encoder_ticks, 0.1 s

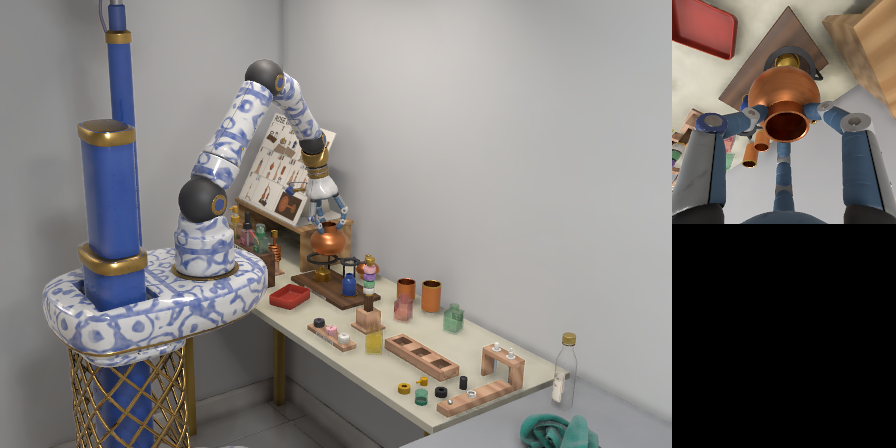R joints -18 36 9 100 -21 41 25, 534 172 182, 15 -9 -98, 96 27 12, 45, tips 0 -29 146, 28 16 146, -27 15 146. Torso joints 495. Base. Camera -832 -1779 996, 55 77 -32, 82 -58 1
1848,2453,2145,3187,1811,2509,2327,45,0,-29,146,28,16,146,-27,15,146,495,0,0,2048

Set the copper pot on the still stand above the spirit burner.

1848,2456,2145,3190,1811,2502,2328,30,0,-9,138,1,2,134,0,0,133,495,0,0,2048
